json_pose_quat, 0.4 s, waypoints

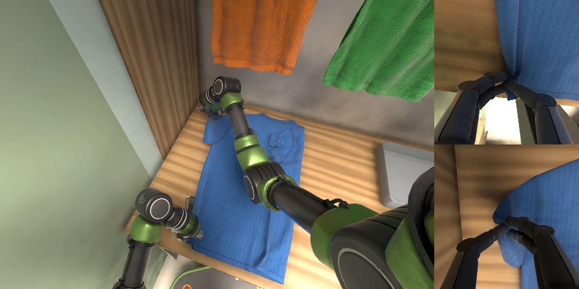R 749 -126 85, 25 -12 -96, -44 -90 -1, 0, tips 0 -6 141, 12 7 144, -12 6 144. L 281 44 36, 1 1 -100, -47 -88 -1, 0, tips 0 6 141, 12 -7 144, -12 -7 144. Base. Head -12 54. Camera 105 -14 771, 57 -12 -81, -20 -98 0
{"right": {"position": [0.749, -0.126, 0.085], "rotation": [0.029, 0.964, -0.226, 0.134], "gripper": 0.000, "thumb": [0.000, -0.006, 0.141], "index": [0.012, 0.007, 0.144], "middle": [-0.012, 0.006, 0.144]}, "left": {"position": [0.281, 0.044, 0.036], "rotation": [0.007, -0.970, 0.244, -0.002], "gripper": 0.000, "thumb": [0.000, 0.006, 0.141], "index": [0.012, -0.007, 0.144], "middle": [-0.012, -0.007, 0.144]}, "base": [0.000, 0.000, 0.000], "head": [-0.202, 0.948]}

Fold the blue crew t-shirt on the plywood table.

{"right": {"position": [0.724, -0.166, 0.114], "rotation": [0.013, 0.945, -0.258, 0.201], "thumb": [0.000, 0.007, 0.134], "index": [0.012, -0.006, 0.138], "middle": [-0.012, -0.004, 0.139]}, "left": {"position": [0.274, 0.033, 0.051], "rotation": [0.025, -0.969, 0.244, -0.007], "thumb": [0.000, -0.006, 0.135], "index": [0.012, 0.004, 0.139], "middle": [-0.012, 0.004, 0.139]}, "head": [-0.200, 0.951]}
